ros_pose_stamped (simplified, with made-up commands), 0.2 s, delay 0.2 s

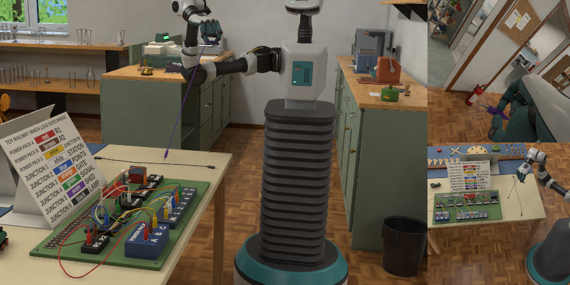R 458 -327 1271, 24 32 -92, 57 71 40, 0, tips 19 35 106, 19 56 108, 7 45 63, -10 43 56, -22 41 51. Base. Camera 2334 17 1416, -95 -17 -26, -18 98 2
pose: {position: {x: 0.4581, y: -0.3275, z: 1.2705}, orientation: {x: 0.323, y: 0.924, z: 0.195, w: 0.063}}
gripper: {position: 0.0003}
thumb: {thumb_x: 0.0185, thumb_y: 0.0351, thumb_z: 0.1060}
index: {index_x: 0.0186, index_y: 0.0559, index_z: 0.1076}
middle: {middle_x: 0.0066, middle_y: 0.0450, middle_z: 0.0626}
ring: {ring_x: -0.0101, ring_y: 0.0427, ring_z: 0.0558}
little: {little_x: -0.0217, little_y: 0.0415, little_z: 0.0508}
base: {forward: 0.0000, left: 0.0000, turn_left: 0.000}

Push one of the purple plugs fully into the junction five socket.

pose: {position: {x: 0.4581, y: -0.3274, z: 1.2707}, orientation: {x: 0.323, y: 0.924, z: 0.195, w: 0.063}}
gripper: {position: 0.0002}
thumb: {thumb_x: 0.0194, thumb_y: 0.0422, thumb_z: 0.1029}
index: {index_x: 0.0196, index_y: 0.0479, index_z: 0.1026}
middle: {middle_x: 0.0066, middle_y: 0.0450, middle_z: 0.0625}
ring: {ring_x: -0.0103, ring_y: 0.0430, ring_z: 0.0555}
little: {little_x: -0.0210, little_y: 0.0406, little_z: 0.0515}
base: {forward: 0.0002, left: 0.0000, turn_left: 0.000}
